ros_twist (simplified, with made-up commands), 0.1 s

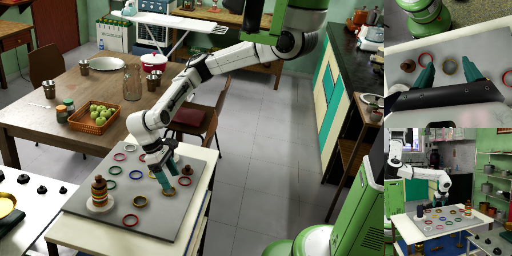R 614 198 73, -50 1 -86, 1 100 0, 67. Base. Camera 335 1036 817, 22 -83 -52, -95 -30 8

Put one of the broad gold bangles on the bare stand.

twist: {linear: {x: 0.003, y: 0.002, z: -0.019}, angular: {x: 0.00, y: 0.00, z: 0.00}}
gripper: {position: 0.067}
cmd_vel: {linear: {x: 0.000, y: 0.000}, angular: {z: 0.00}}
